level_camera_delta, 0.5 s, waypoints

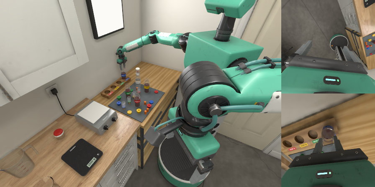R -207 760 1375, 0 100 0, 64 0 77, 38. L 101 342 173, 0 100 0, -30 0 95, 110. Base. Camera 932, -1 64 77, 100 1 0

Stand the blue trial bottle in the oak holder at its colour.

R500502499500500500518 L500500500 B500500500
